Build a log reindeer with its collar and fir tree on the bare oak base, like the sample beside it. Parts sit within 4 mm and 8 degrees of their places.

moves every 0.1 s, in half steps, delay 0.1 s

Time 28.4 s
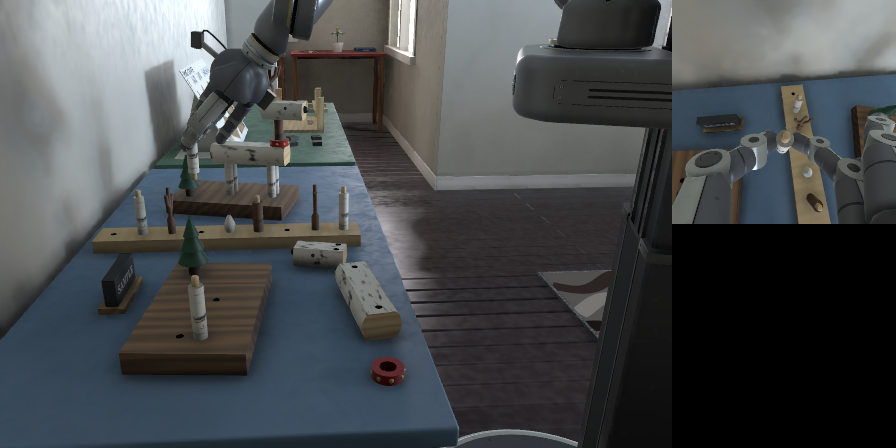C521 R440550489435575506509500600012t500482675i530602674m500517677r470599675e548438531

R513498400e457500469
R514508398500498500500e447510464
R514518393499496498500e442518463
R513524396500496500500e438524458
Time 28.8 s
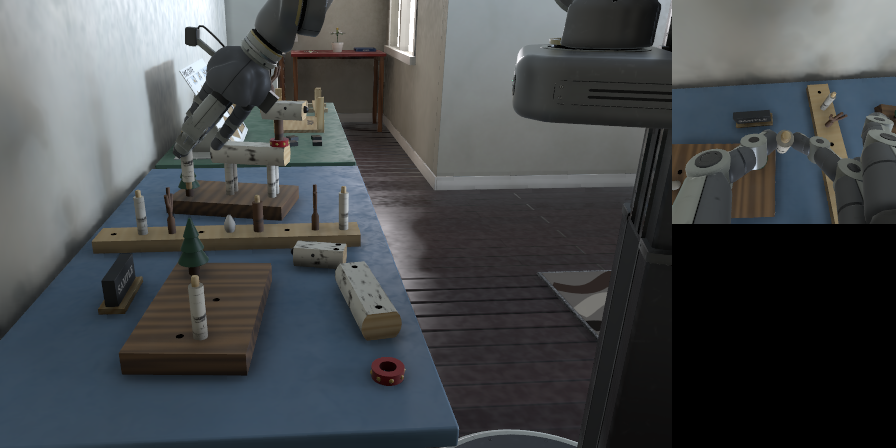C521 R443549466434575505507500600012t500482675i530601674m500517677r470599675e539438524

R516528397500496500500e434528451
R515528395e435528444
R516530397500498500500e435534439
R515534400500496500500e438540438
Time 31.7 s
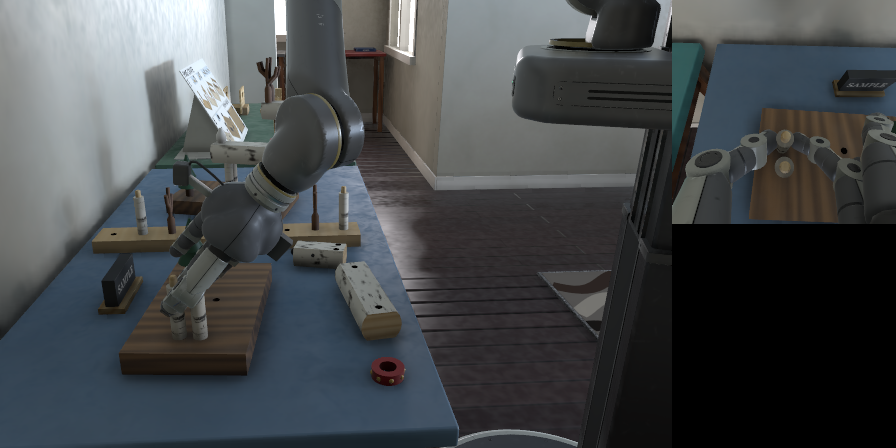C521 R451583408435576502501498600012t500482675i530601674m500517677r470598675e502470484

R500500500t500510496i500503498m500483493
Rt500499500i500499500m500499500
Rt500498500i500496502m500501500
Rt500497500i500495503m500503500
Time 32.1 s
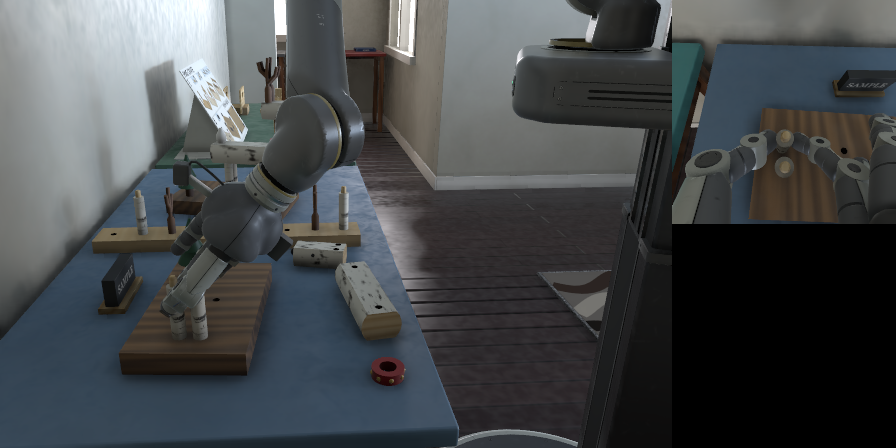C521 R451583408435576502501498600013t500481675i530604673m500517677r470598675e501470484

Rt500497500i500497502m500503500
Rt500494500i500506497m500506500r500509495
Ri500515490r500515491
Ri500517489r500519487
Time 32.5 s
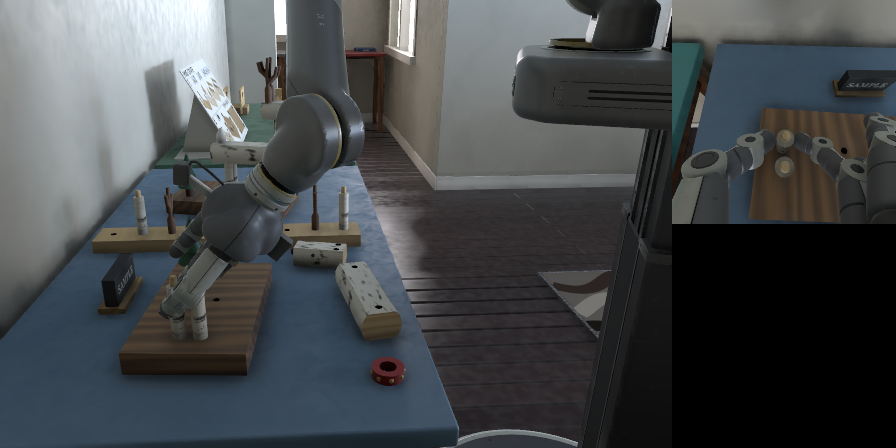C521 R451583408435576502501498600021t500477675i530601675m500521677r470600675e501470484

Rt500497501i500511493m500502501r500516488
Ri500509493
R507492501i500506495r500508494
R521478501i500508493
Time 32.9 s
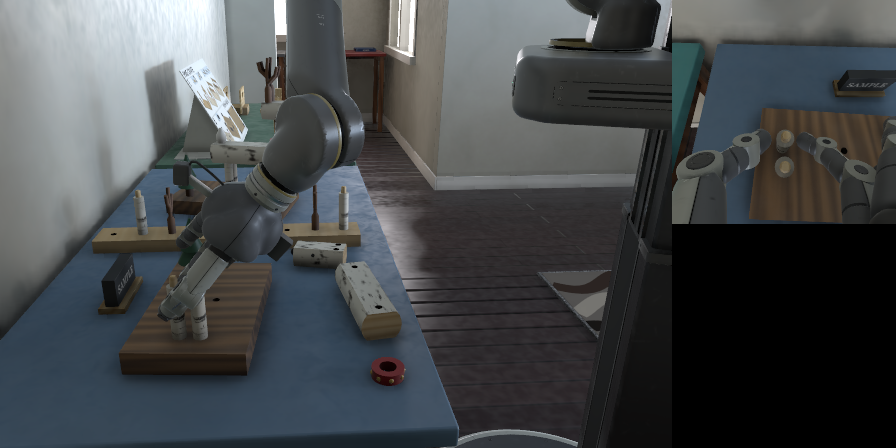C521 R451583408435576502501498600030t500472676i530616664m500526678r470620661e502470484

R530458500r500503497e507470505
R534444500e512458510
R523446510i500502498r500501499e516454517
R505460522
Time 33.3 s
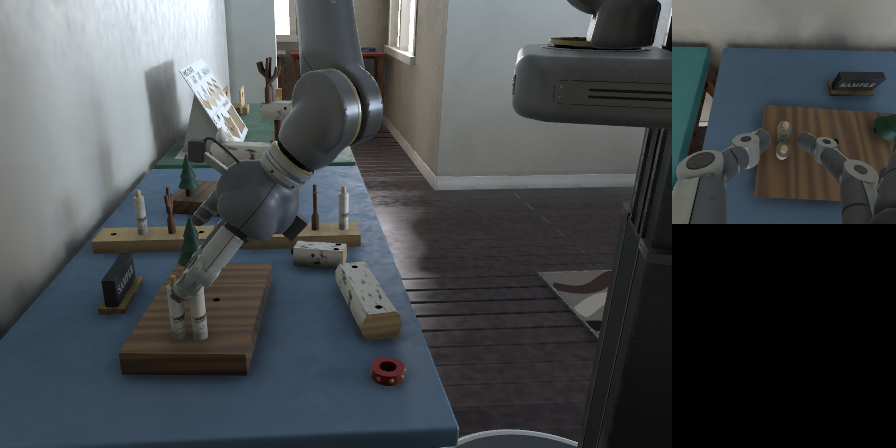C521 R456575408434575502501498600030t500472676i530624658m500526678r470624658e503464486

R487474548
R475484574
R470490590498502501500e536486578
R470494597e541492578
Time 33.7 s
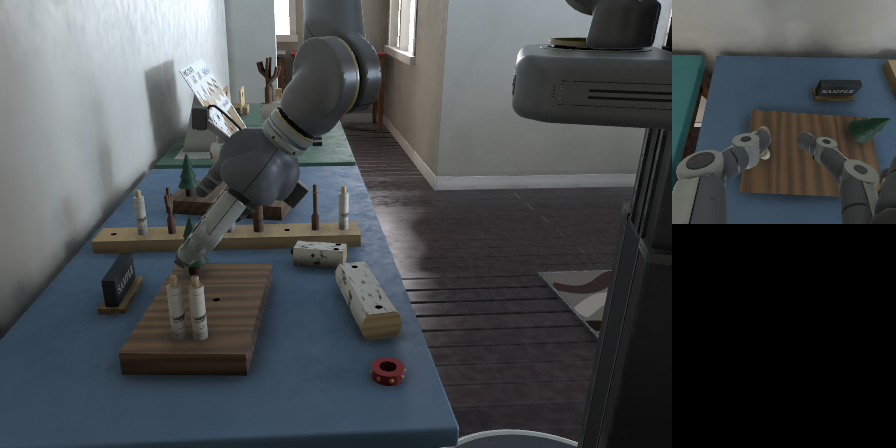C521 R455568418435576502501498600030t500472676i530624657m500526678r470625657e508456495

R468496598e544490572
R467496596e546490566
R470496597501502502500e546490562
R470496599e546490557
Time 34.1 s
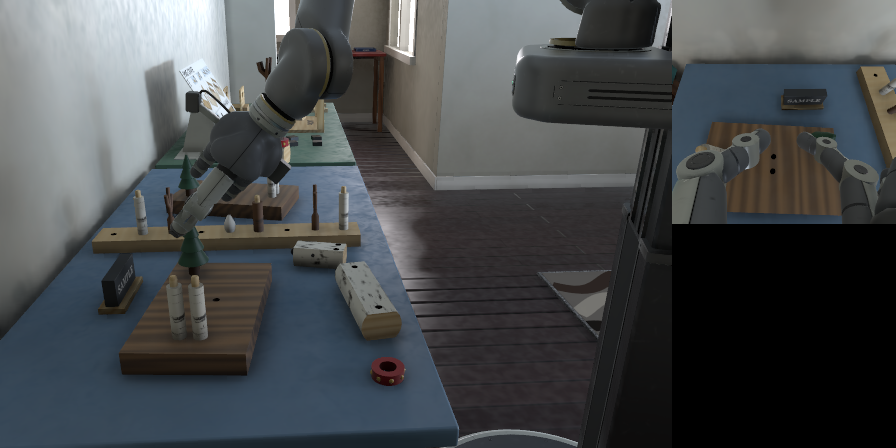C521 R448567439434575502502499600030t500472676i530625657m500526678r470625657e518454511

R470496597498502501500
R469496595
R467496596
R465498597500502500500e538496534
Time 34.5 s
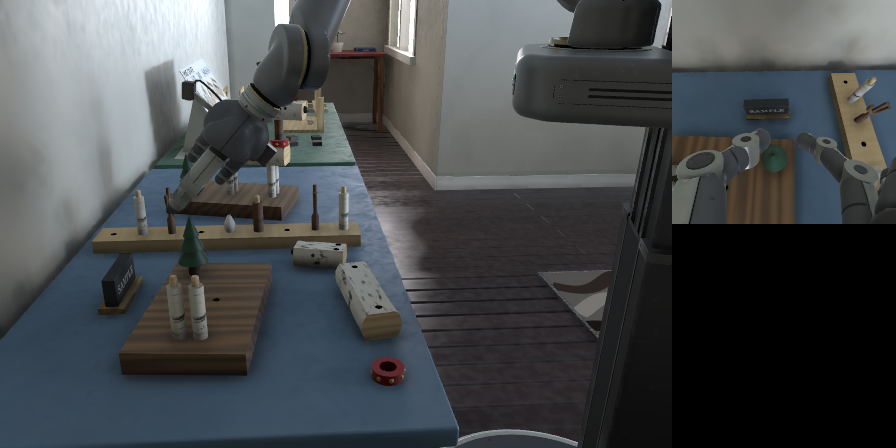C521 R441566461434575503503499600030t500472676i530625657m500526678r470625657e528451523

R464500595
R463504594499502503500
R460508591
R456514588500502500500
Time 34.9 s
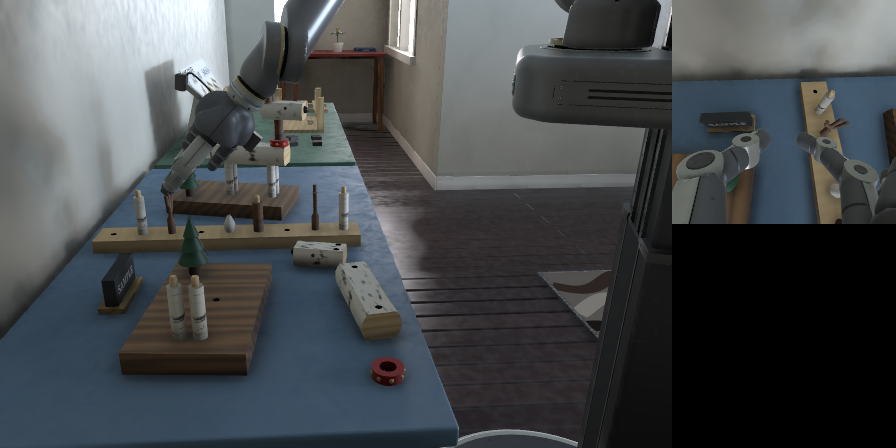C521 R433567483433574503504500600030t500472676i530625657m500526678r470625657e536451529

R454520576e497520506
R455526560e489530506
R460530541e481532499
R466528522e479530495
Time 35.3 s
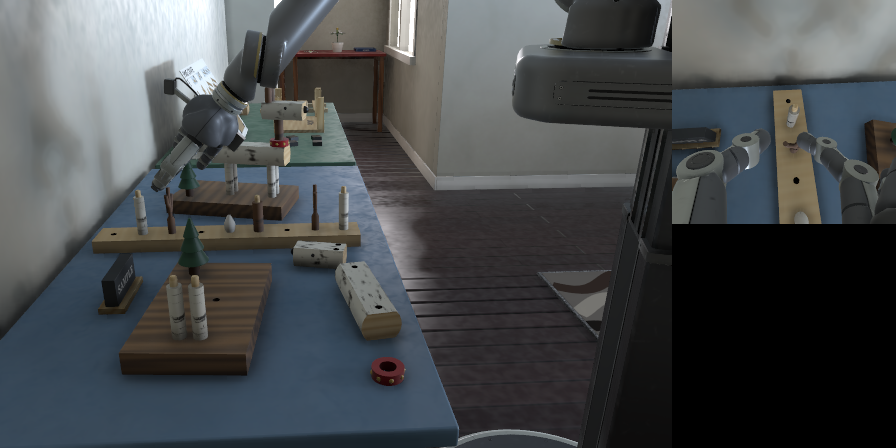C521 R422571500434575503505500600030t500472676i530625657m500526678r470625657e535454531

R480520508e485526497
R492508502e496512500
Re500502500
hold
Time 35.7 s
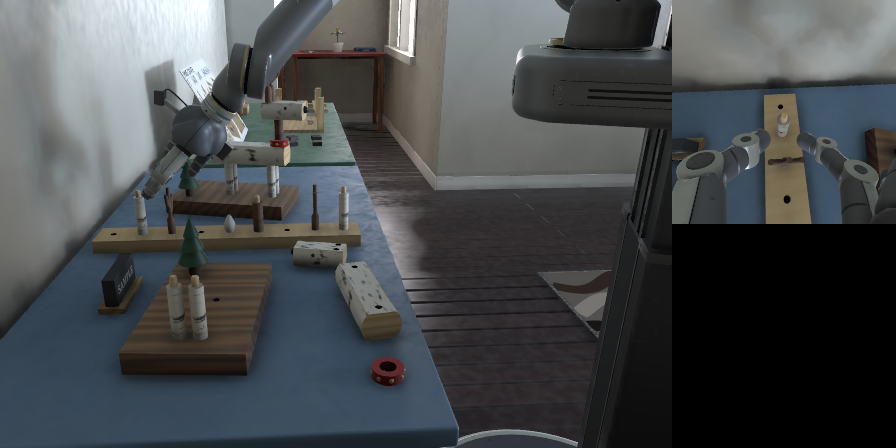C521 R417576503434575503505500600030t500472676i530625657m500526678r470625657e532459530

hold
R493506499
R484518499
R475528500
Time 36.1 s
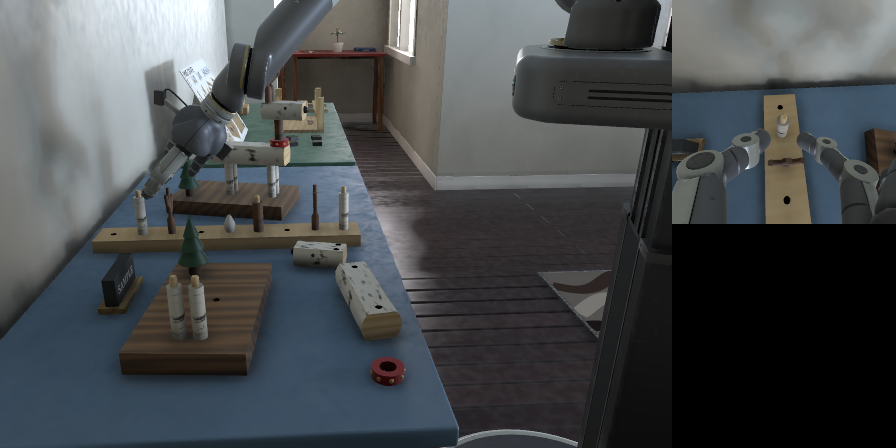C521 R417576503433574504505500600030t500472676i530625657m500526678r470625657e532459530

R469536501498502501500
R472532503
R480524501
R488512499
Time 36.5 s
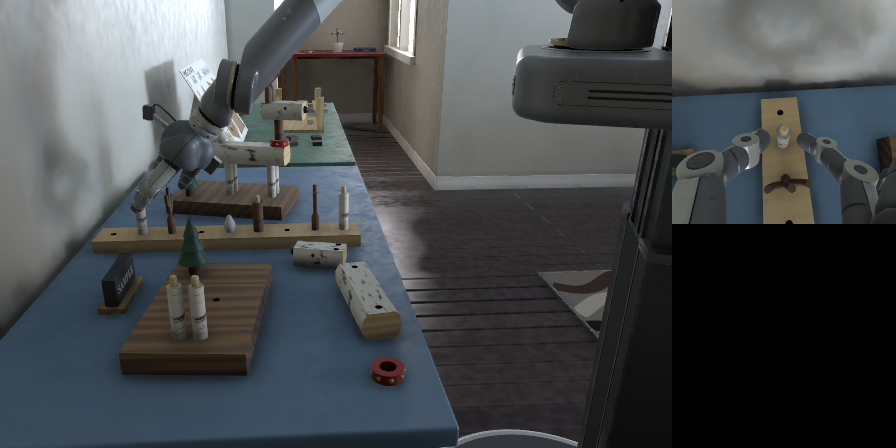C521 R411583503433574503506501600030t500472676i530625657m500526678r470625657e527466527

R495506498
hold
Rt500501500m500499500
Rt500505500m500494500
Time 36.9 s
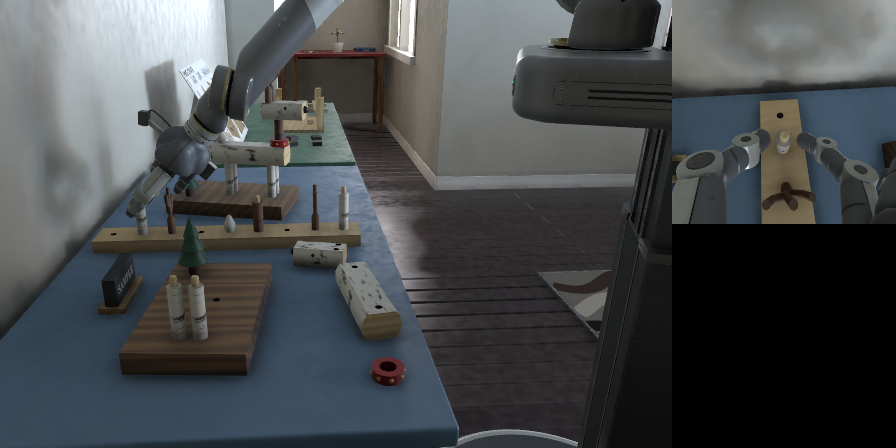C521 R409585503433574504506501600030t500472676i530625657m500526678r470625657e525468526

hold
Rt500505500m500494500
Rt500505500m500494500
Rt500505500m500494500
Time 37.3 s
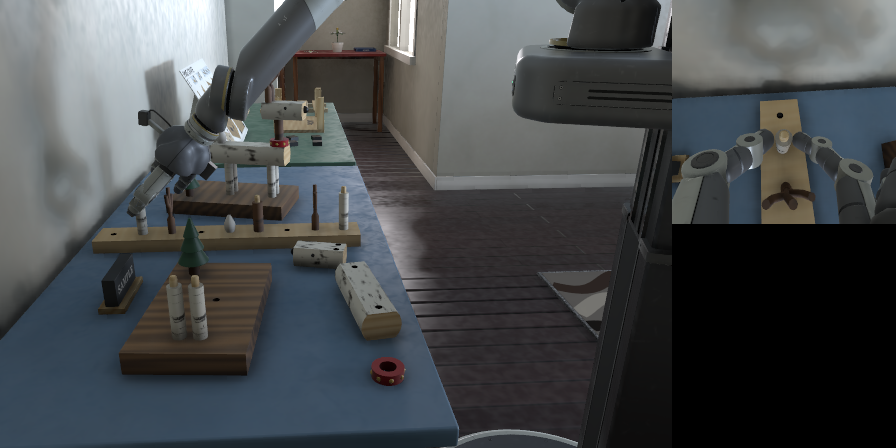C521 R409585503433574504506501600020t500477676i530625657m500520678r470625657e525468526

Rt500505500m500494500
Rt500505498i500499501m500491496r500499501
Rt500514494i500494505m500477489r500493506
Rt500523489i500493506m500465480
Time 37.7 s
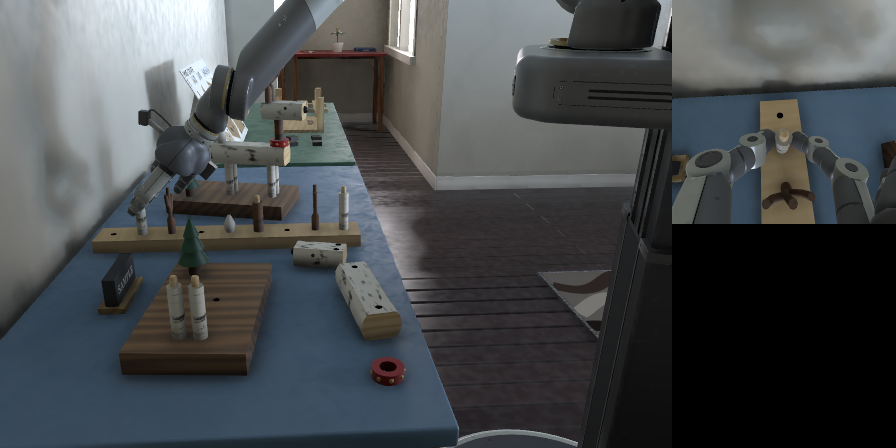C521 R409585503433574504506501600014t500479676i530624657m500517679r470624657e525468526

Rt500524488i500492506m500463479r500492506
R500488500t500525488i500492506m500463479r500492506
R500472500t500524489i500492506r500492506
R506454490i500492505r500492505
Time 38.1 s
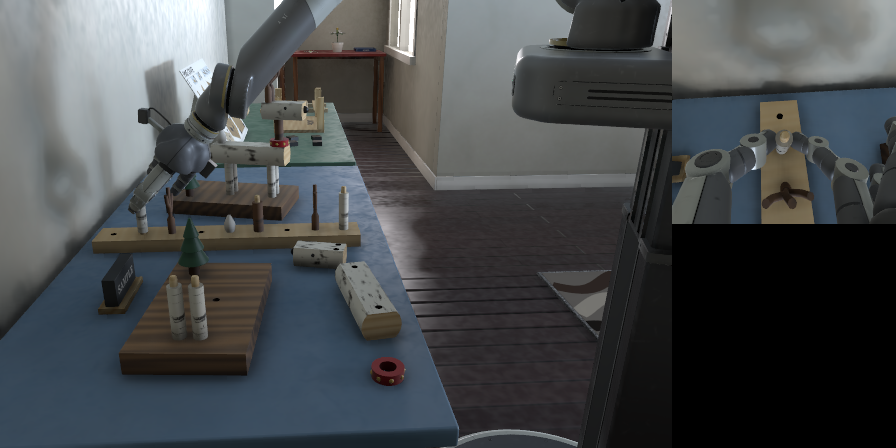C521 R409583503433574504506500600012t500481675i530615665m500516678r470614665e525468526

R517440476500502500500i500492505r500492505
R526436455500506500500i500492505r500492505
R539444432500508500500i500492505r500492505
R547454417502508499500i500492505r500492505e506456486
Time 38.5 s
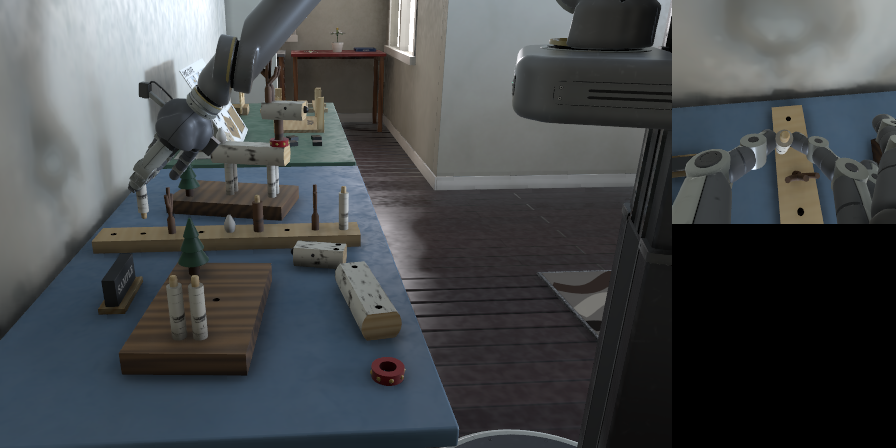C521 R413570496433574506509501600012t500481675i530605671m500516678r470605671e528456524

R551462412501510497500i500492504r500493503e499464480
R550468411499510498500e492468472
R552474410500510500500
R554478409500510500500i500497501r500497501
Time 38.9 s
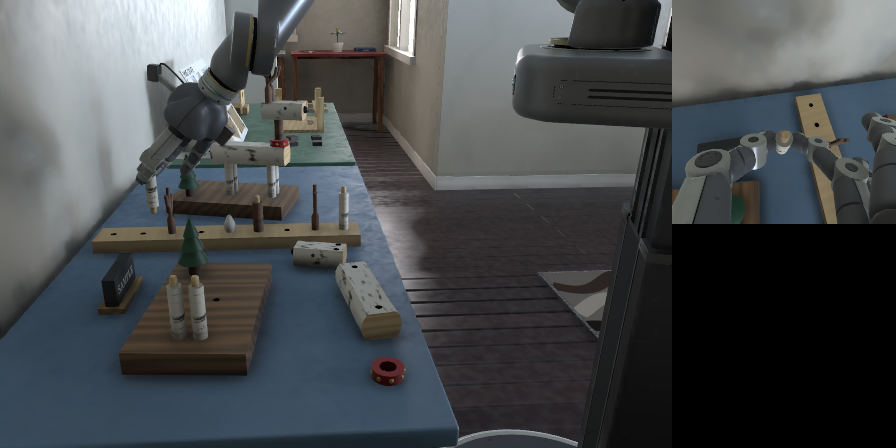C521 R425562477434574511516500599012t500481675i530597675m500516678r470597675e528448520

R553478407500510500500
R555484406500512500500e472480447
R555490406500512500500e468488442
R553502407499510498500e462496436
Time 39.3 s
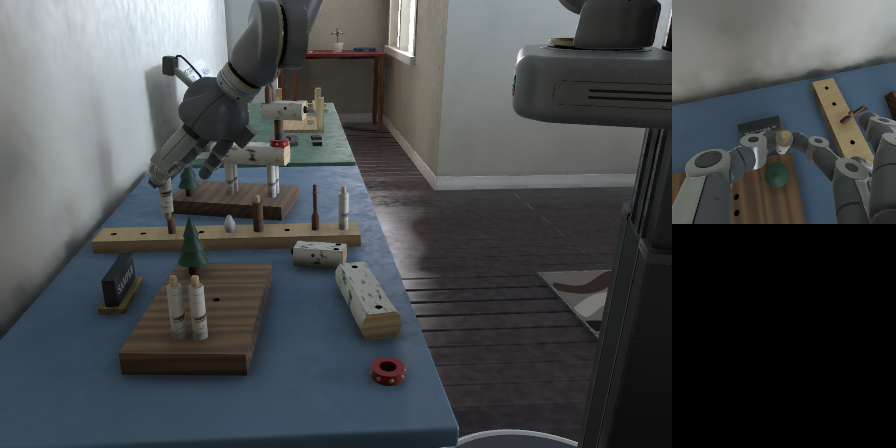C521 R437558457435574516525501597012t500481675i530594676m500516678r470595676e523442510

R550512411501510497500e459504431
R545526422502508499500e457520435
R536540439500508500500
R526554455
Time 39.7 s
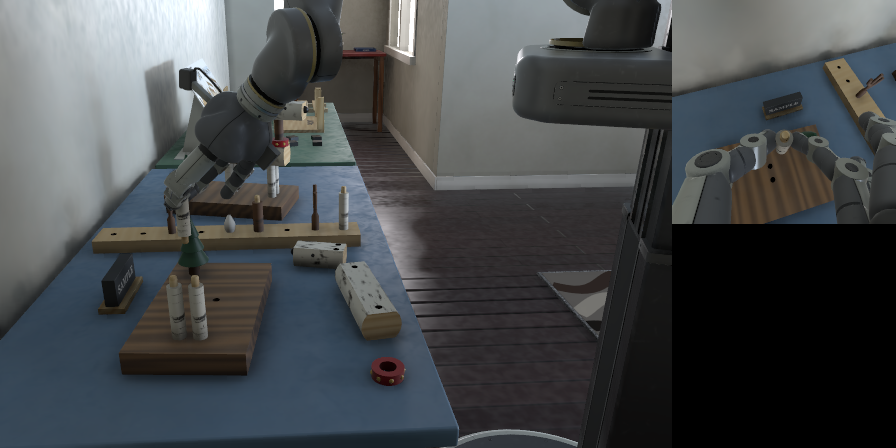C521 R448561439436574521531500595012t500481675i530594676m500516678r470594676e515443496

R517564468500504500500
R512564480e470552477
R507554492e479548491
R502534499
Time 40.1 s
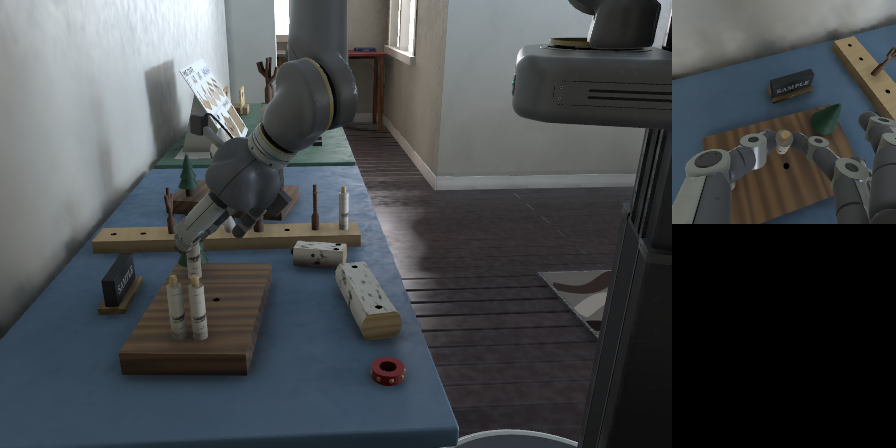C521 R451575433437574523534500594012t500481675i530594676m500516678r470594676e507453487

hold
R502502499
hold
hold
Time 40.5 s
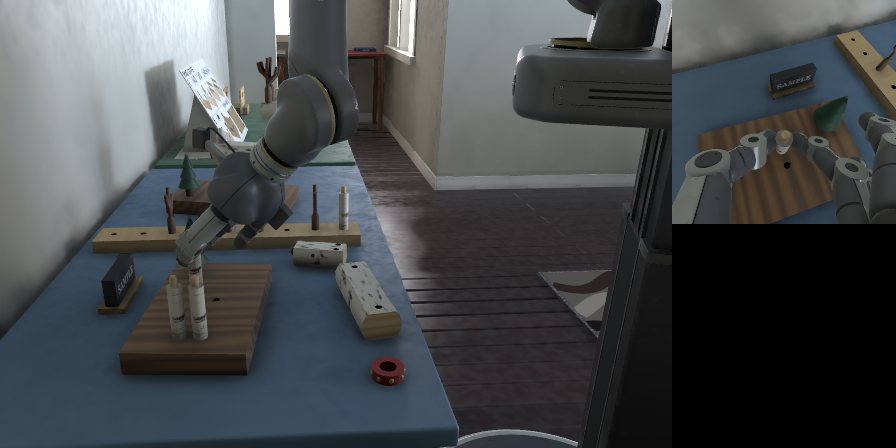C521 R451578433437574523534500594012t500481675i530594676m500516678r470594676e505457486

R500502500502500499500
R499506498504500498500
R499510498
R498512501
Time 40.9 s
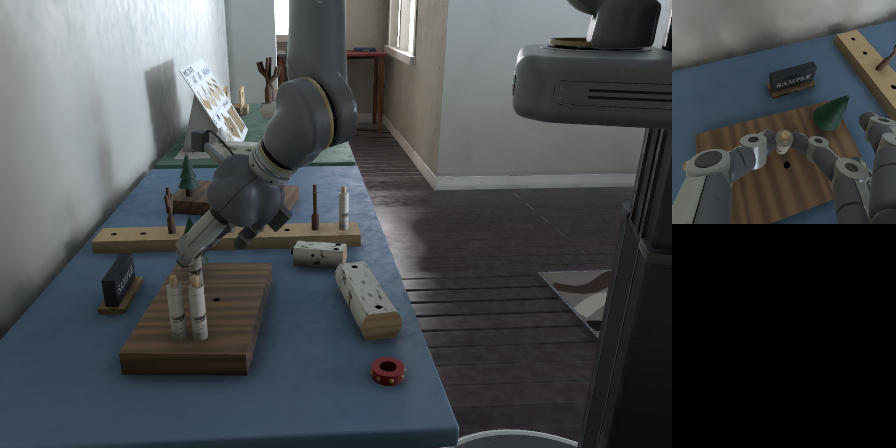C521 R451579432437574524534499594012t500481675i530594676m500516678r470594676e505458486

R499510503
R503512501
R503516501
R500500500
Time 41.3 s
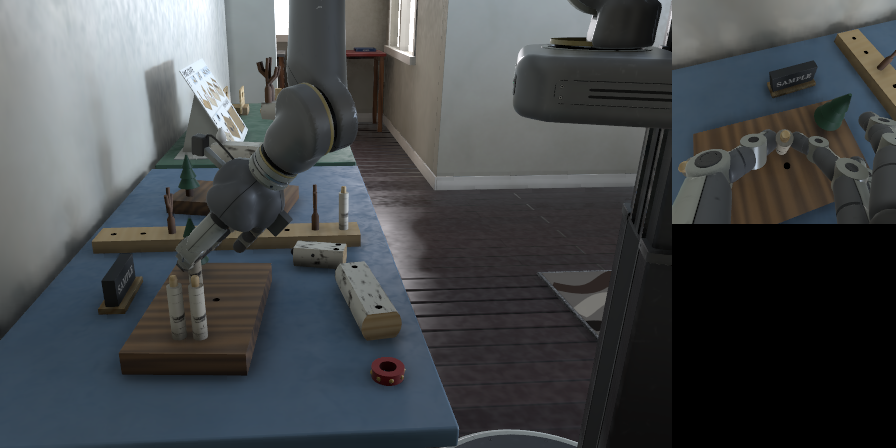C521 R451580432437574524534499594011t500481675i530594676m500516678r470594676e504459485

hold
hold
hold
hold
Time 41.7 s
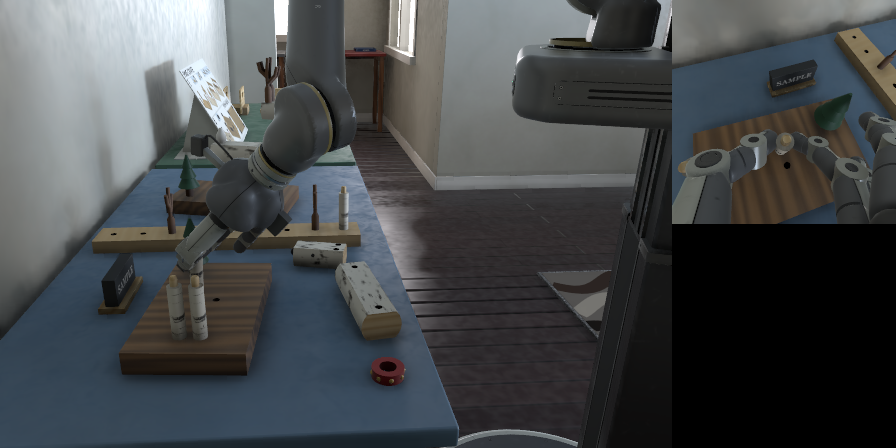C521 R451580432437574524534498594011t500481675i530594676m500515677r470594676e504459485

hold
R501492502t500519492i500498501m500468484r500498501
R501484502t500514495i500495502m500476489r500495502
R501488502t500510497i500496502m500482493r500496502
Ri500499500r500499501
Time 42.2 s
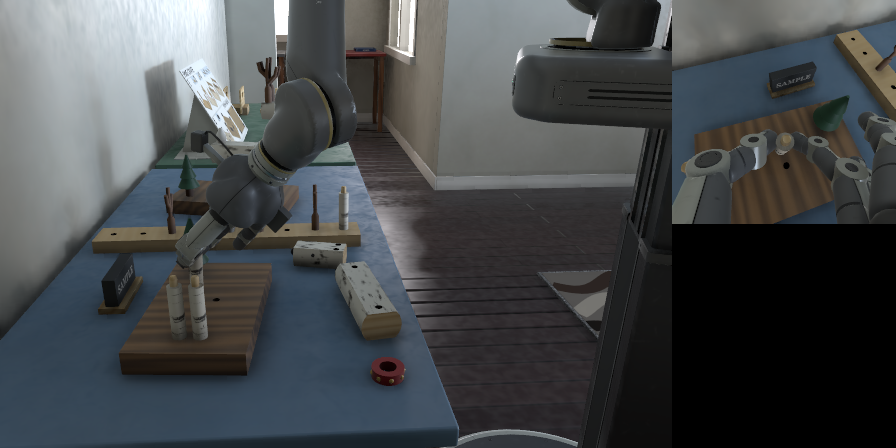C521 R451578433437574524534498594011t500481675i530593677m500516678r470593677e505457485

R500500500i500502499r500502499
hold
hold
R498504501501500497500
